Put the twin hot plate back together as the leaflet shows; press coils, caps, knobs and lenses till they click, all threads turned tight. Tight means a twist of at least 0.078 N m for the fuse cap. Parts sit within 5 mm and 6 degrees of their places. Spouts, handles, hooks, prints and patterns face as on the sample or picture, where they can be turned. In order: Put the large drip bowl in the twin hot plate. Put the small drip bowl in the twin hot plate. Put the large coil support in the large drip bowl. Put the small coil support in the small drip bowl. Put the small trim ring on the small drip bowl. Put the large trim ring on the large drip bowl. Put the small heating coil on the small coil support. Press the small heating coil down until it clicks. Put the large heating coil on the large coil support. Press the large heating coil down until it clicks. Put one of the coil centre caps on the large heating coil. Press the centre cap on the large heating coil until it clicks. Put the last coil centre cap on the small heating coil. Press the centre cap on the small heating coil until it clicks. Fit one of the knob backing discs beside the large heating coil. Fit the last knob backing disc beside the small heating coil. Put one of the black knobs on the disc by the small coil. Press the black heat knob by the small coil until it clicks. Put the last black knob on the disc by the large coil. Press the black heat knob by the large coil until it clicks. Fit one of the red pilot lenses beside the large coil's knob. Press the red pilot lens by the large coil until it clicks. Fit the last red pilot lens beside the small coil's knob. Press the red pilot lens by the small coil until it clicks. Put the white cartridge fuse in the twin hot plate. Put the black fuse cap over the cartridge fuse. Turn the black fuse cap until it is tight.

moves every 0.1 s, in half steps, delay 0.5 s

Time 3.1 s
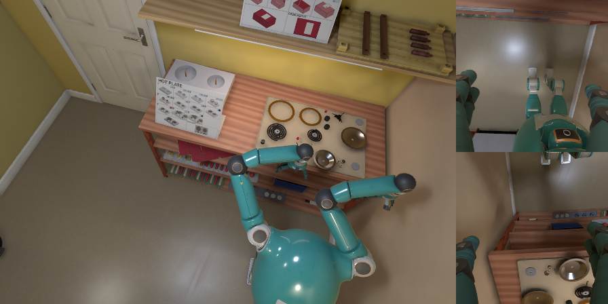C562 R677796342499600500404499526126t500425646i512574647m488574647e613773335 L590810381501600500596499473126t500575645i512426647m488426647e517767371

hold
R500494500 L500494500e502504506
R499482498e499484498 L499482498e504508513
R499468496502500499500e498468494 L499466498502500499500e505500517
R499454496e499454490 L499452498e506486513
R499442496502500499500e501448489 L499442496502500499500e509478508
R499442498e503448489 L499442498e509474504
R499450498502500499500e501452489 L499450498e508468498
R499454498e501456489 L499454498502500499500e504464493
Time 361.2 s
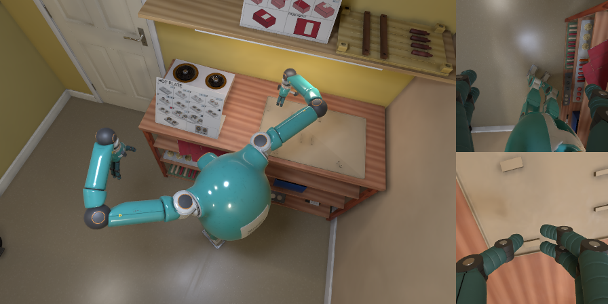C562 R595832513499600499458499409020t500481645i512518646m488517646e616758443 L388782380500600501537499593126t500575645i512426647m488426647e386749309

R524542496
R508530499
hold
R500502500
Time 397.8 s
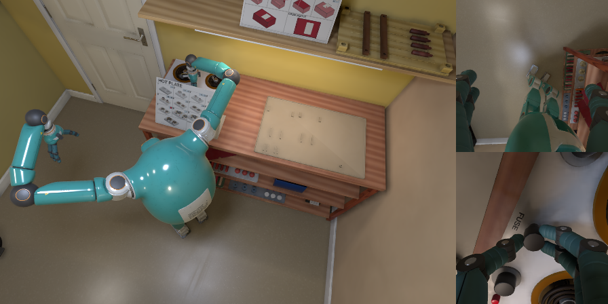C562 R452838542499600501479499598017t500483645i512516646m488517647e511764496 L316782400500600501537499593126t500575645i512426647m488426647e314748329

hold
hold
R500502500t500509497i500494498m500493498
R500504500
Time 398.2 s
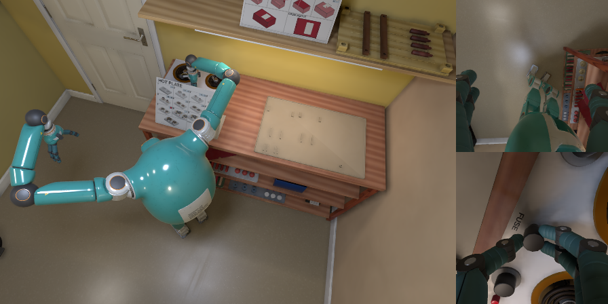C562 R452838542499600501479499598017t500483645i512516646m488517647e511765496 L316782400501600501537499593126t500575645i512426647m488426647e313749329

R500506500
R500506500t500510496i500493498m500492497
R500508500t500512496i500492498m500491497
Rt500513495i500491497m500490497
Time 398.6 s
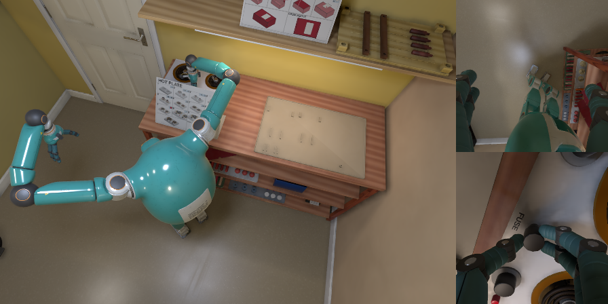C562 R452838542499600501479499598017t500483645i512516646m488517647e511765496 L316782400500600501537499593126t500575645i512426647m488426647e314748329

R500506500
R502502501i500492497
hold
R500502500
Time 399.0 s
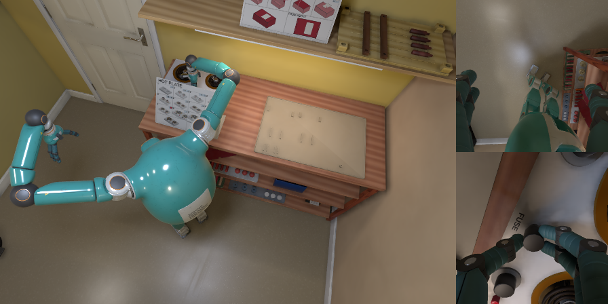C562 R452839542498600501479498598017t500483645i512516646m488517647e511765496 L316782400500600501537499593126t500575645i512426647m488426647e314748329

R500500497
R500502497
R500504497
R500506497
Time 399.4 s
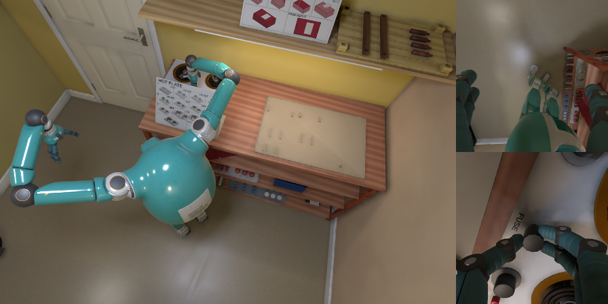C562 R452839542498600501479498598016t500483645i512516646m488517647e511765496 L316782400500600501537499593126t500575645i512426647m488426647e313748329

hold
R500508500
R501506498
R498504499
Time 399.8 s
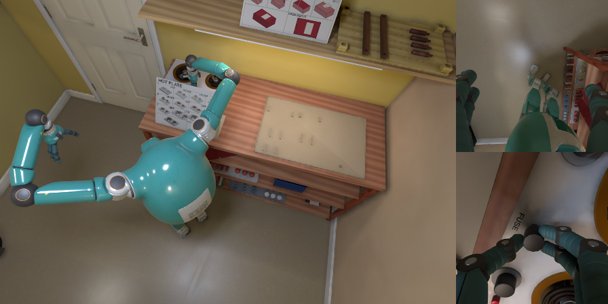C562 R452839542499600501479498598017t500483645i512516646m488517647e511765496 L316782400500600501537499593126t500575645i512426647m488426647e313748329

R497504500
hold
R500506500
hold
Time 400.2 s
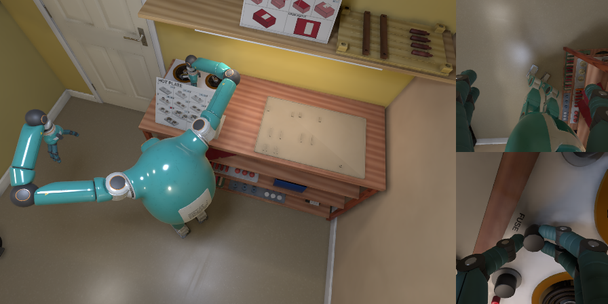C562 R452839542498600502479498598016t500483645i512516645m488517647e511765496 L316782400500600501537499593126t500575645i512426647m488426647e314748329

R499508502
hold
R499504502
R502504501
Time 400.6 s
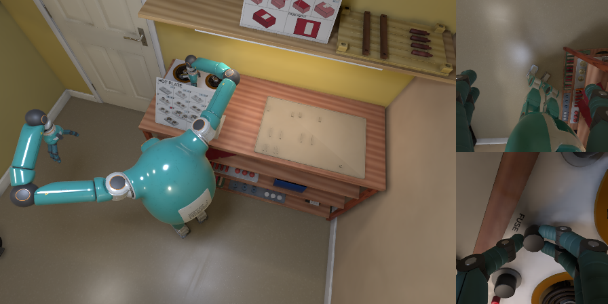C562 R452839542499600501479498598016t500483645i512516645m488517647e511765496 L316782400500600501537499593126t500575645i512426647m488426647e313748329

R502506501
hold
R500508500
hold
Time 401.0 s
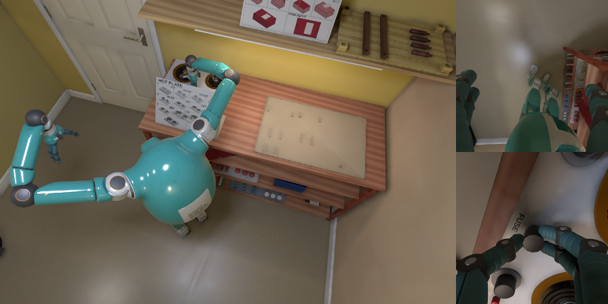C562 R452839542499600501479498598016t500483645i512516645m488517647e511765496 L316782400500600501537499593126t500575645i512426647m488426647e314748329

R500506503
R502504501
hold
R500506500
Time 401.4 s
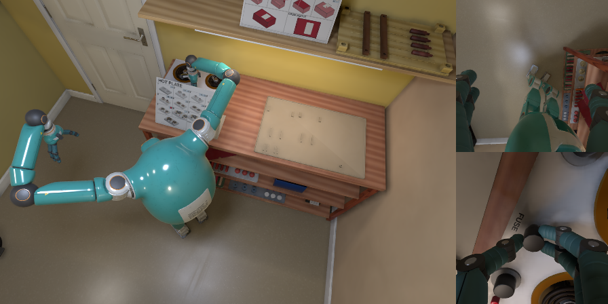C562 R452839542498600501479498598016t500483645i512516645m488517647e511765496 L316782400500600501537499593126t500575645i512426647m488426647e314748329

R500508500i500493498m500490496
hold
R502508501
R503506503
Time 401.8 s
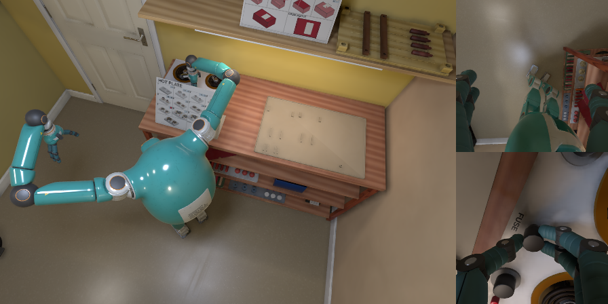C562 R452839542498600501479498598016t500483645i512516645m488517647e511765496 L316782400500600501537499593126t500575645i512426647m488426647e314748329

R501504498
hold
R500506500
R500508500
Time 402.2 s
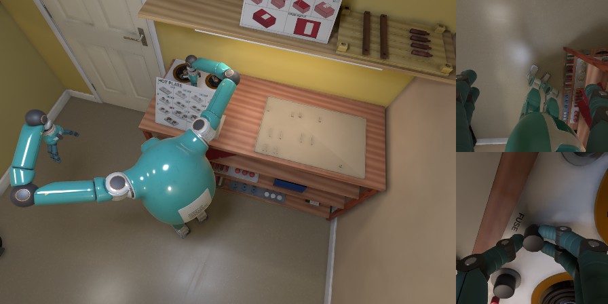C562 R452839542498600501479498598016t500483645i512516645m488517646e511765496 L316782400500600501537499593126t500575645i512426647m488426647e314748329

hold
R500510500
R500510500500498500500
R501508498
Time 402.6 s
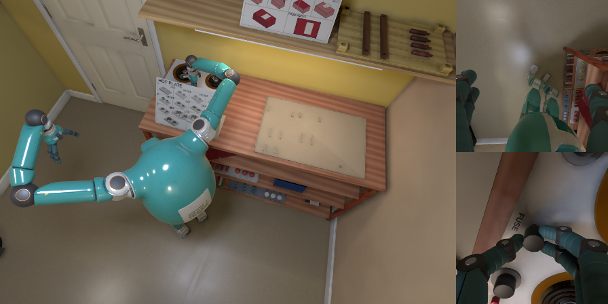C562 R452839542498600501479498598016t500483645i512516645m488517646e511765496 L316782400500600501537499593126t500575645i512426647m488426647e313748329

R501508498500500500500
hold
R500506500500500500500
R500502500
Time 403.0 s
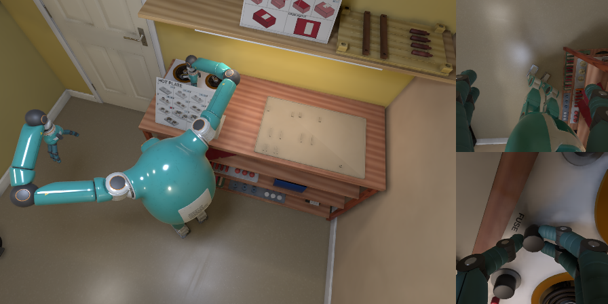C562 R452839542498600502479498598016t500483645i512516645m488517646e511765496 L316782400500600501537499593126t500575645i512426647m488426647e314748329

R503504500
R501504498
R500502497
hold
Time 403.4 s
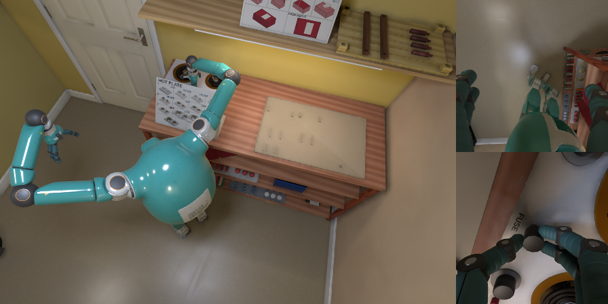C562 R452839542498600502479497598016t500483645i512516645m488517646e512765496 L316782400500600501537499593126t500575645i512426647m488426647e314748329

hold
R498500499
R498502499
R498506499
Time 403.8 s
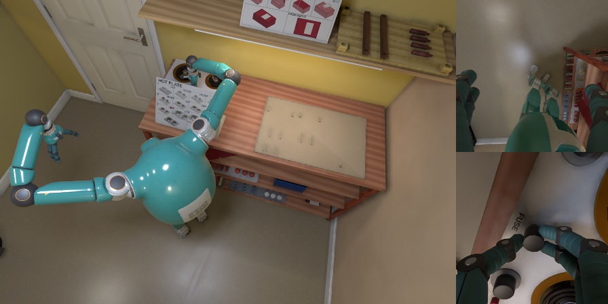C562 R452839542497600503479497598016t500483645i512516645m488517646e512765496 L316782400500600501537499593126t500575645i512426647m488426647e314748329

hold
R499506502
hold
hold
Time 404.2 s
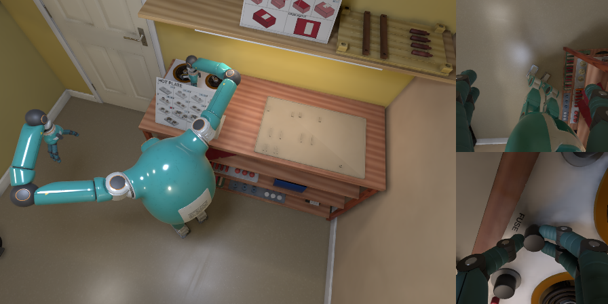C562 R452839542498600502479497598017t500483645i512517645m488517646e512765496 L316782400500600501537499593126t500575645i512426647m488426647e314748329

R499502502
R499502504
R502502504
hold
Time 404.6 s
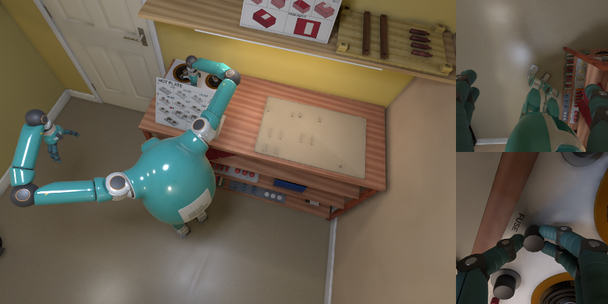C562 R452839542498600502479497598016t500483645i512516645m488517646e512765496 L316782400500600501537499593126t500575645i512426647m488426647e314748329

R502502501
R502504501
R503506503
R502506501
R502506501t500513494i500493499
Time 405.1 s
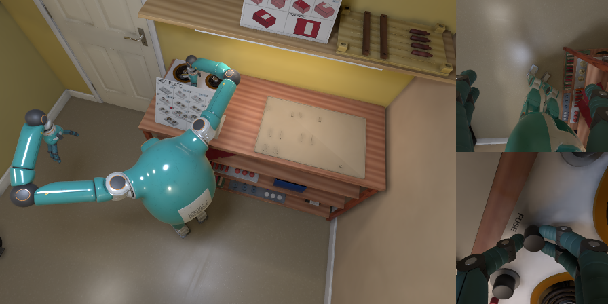C562 R452839542498600502479497598016t500483645i512516645m488517646e512765496 L316782400500600501537499593126t500575645i512426647m488426647e313748329

R502508501
hold
R500510500
hold
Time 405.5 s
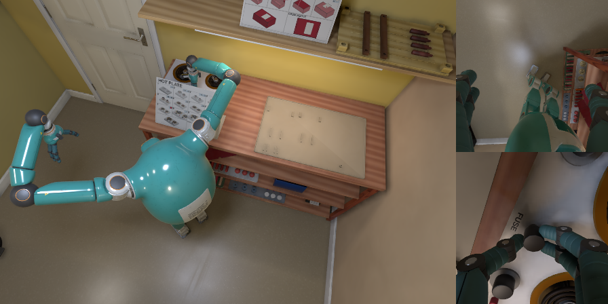C562 R452839543497600502479497598016t500483645i512516645m488517646e512765496 L316782400500600501537499593126t500575645i512426647m488426647e314748329

R500508500
R502508501499500502500
R502508501500500503500
hold
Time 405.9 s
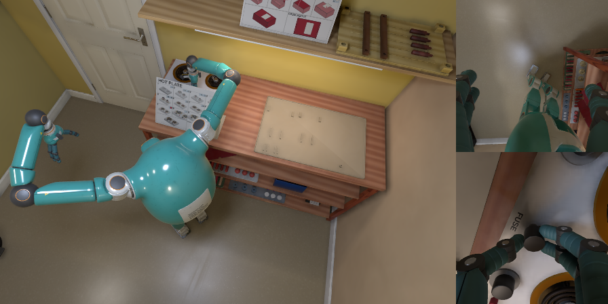C562 R453839543497600502479497598016t500484645i512517646m488517646e512765496 L316782400500600501537499593126t500575645i512426647m488426647e314748329

R500504500
R502504501
hold
R501502498
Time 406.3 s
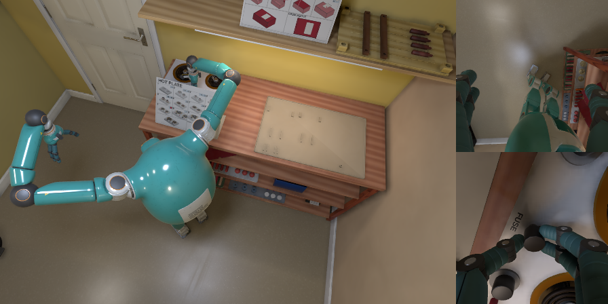C562 R453839543497600502479497598016t500484644i512517646m488517646e512765496 L316782400500600501537499593126t500575645i512426647m488426647e314748329

hold
hold
R500502500
hold
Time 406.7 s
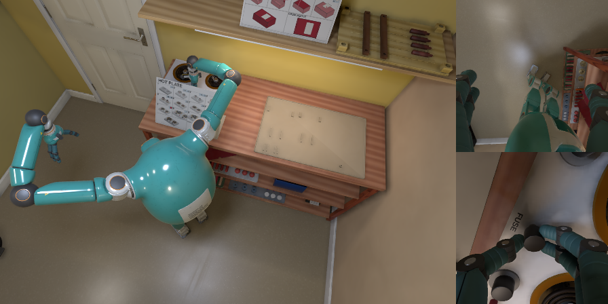C562 R452839543496600503479496598016t500484644i512517646m488517646e513765496 L316782400500600501537499593126t500575645i512426647m488426647e313748329

R500504500
R500506500
hold
R500508500
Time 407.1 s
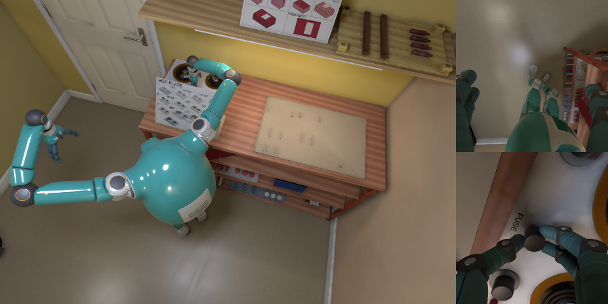C562 R452839542496600503479496598016t500484644i512517646m488517647e513765495 L316782400500600501537499593126t500575645i512426647m488426647e314748329

hold
R500504503
hold
hold
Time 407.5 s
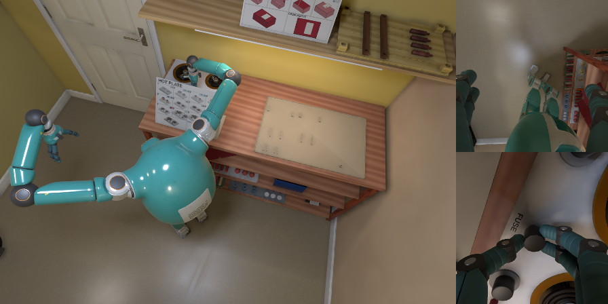C562 R452839542496600503479496598016t500484644i512517646m488517647e513765496 L316782400500600501537499593126t500575645i512426647m488426647e314748329

R502502504
R505502504
R503502503500500500500
R504500501
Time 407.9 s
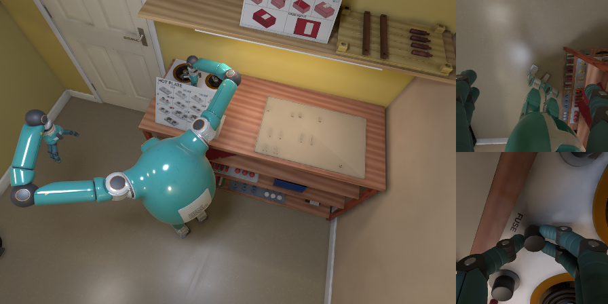C562 R452839543496600503479496598016t500484644i512517646m488517647e513765496 L316782400500600501537499593126t500575645i512426647m488426647e314748329

Rt500512495i500491497m500489496
R502506501
hold
R500508500
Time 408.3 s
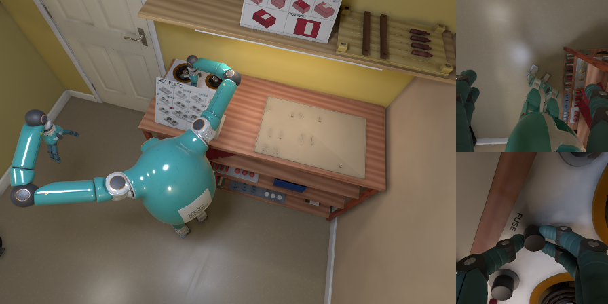C562 R452839543496600503479497598016t500484644i512517646m488517647e513765496 L316782400500600501537499593126t500575645i512426647m488426647e314748329

hold
R501506498
R501504496
R501504496
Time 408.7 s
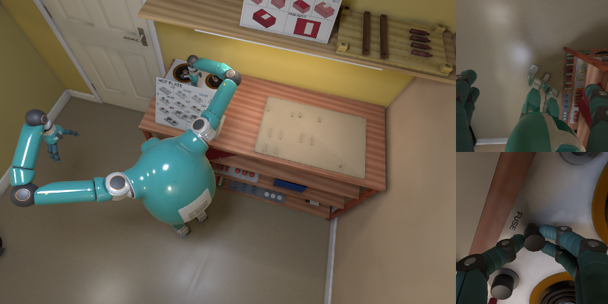C562 R453839543496600503479496598016t500484644i512517646m488517646e513765495 L316782400500600501537499593126t500575645i512426647m488426647e314748329

R502504494
R501502493
Rt500511496m500488496
R499502492
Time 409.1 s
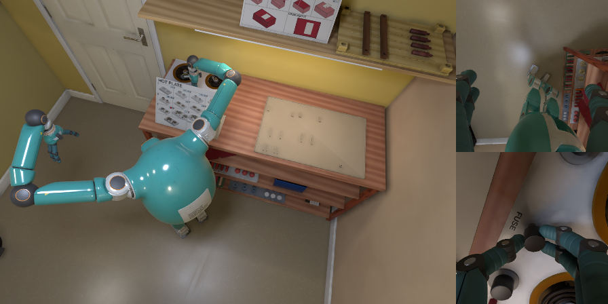C562 R453839543495600503479496598016t500484644i512517646m488517647e513765495 L316782400500600501537499593126t500575645i512426647m488426647e314748329

R499500494
R500504500
R500506500
R501506498
